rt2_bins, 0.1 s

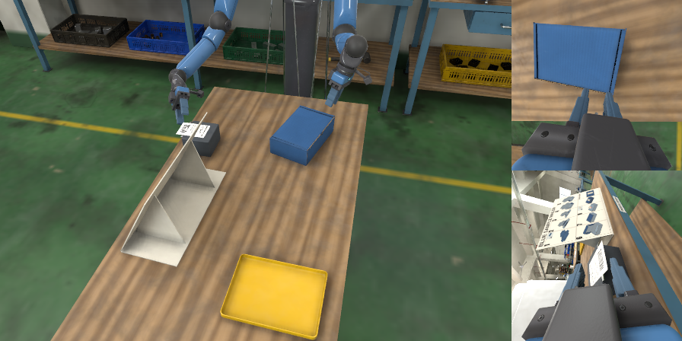R 727 -296 97, 86 45 -24, 0 -47 -88, 49. L 575 262 156, 17 -27 -95, -92 29 -24, 29. Base. Camera 1888 389 1027, -69 -23 -69, -29 96 -4

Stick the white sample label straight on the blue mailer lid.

0 131 129 127 128 128 128 122 128 128 128 128 128 128 175 128 128 128
